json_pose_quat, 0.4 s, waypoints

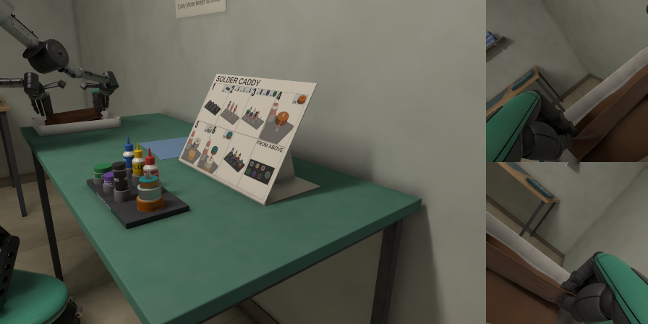R 625 -136 71, 23 30 -93, 56 74 37, 0, tips 15 44 124, 21 52 126, 2 47 125, -13 47 122, -27 49 110. L 472 -3 73, 33 15 -93, -73 -59 -35, 0, tips 11 -45 123, 21 -50 126, 4 -51 127, -12 -47 122, -28 -49 109. Base. Camera -794 -1180 334, 93 22 -30, 24 -97 0
{"right": {"position": [0.625, -0.136, 0.071], "rotation": [0.060, 0.313, 0.930, 0.180], "gripper": 0.000, "thumb": [0.015, 0.044, 0.124], "index": [0.021, 0.052, 0.126], "middle": [0.002, 0.047, 0.125], "ring": [-0.013, 0.047, 0.122], "little": [-0.027, 0.049, 0.110]}, "left": {"position": [0.472, -0.003, 0.073], "rotation": [0.143, -0.884, 0.430, -0.118], "gripper": 0.000, "thumb": [0.011, -0.045, 0.123], "index": [0.021, -0.050, 0.126], "middle": [0.004, -0.051, 0.127], "ring": [-0.012, -0.047, 0.122], "little": [-0.028, -0.049, 0.109]}, "base": [0.000, 0.000, 0.000]}

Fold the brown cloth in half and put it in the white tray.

{"right": {"position": [0.621, -0.145, 0.053], "rotation": [0.076, 0.289, 0.934, 0.194], "thumb": [0.020, 0.077, 0.105], "index": [0.019, 0.029, 0.115], "middle": [0.005, 0.037, 0.119]}, "left": {"position": [0.459, -0.020, 0.054], "rotation": [0.168, -0.881, 0.428, -0.110], "thumb": [0.019, -0.076, 0.106], "index": [0.019, -0.029, 0.115], "middle": [0.005, -0.037, 0.119], "little": [-0.028, -0.050, 0.109]}}
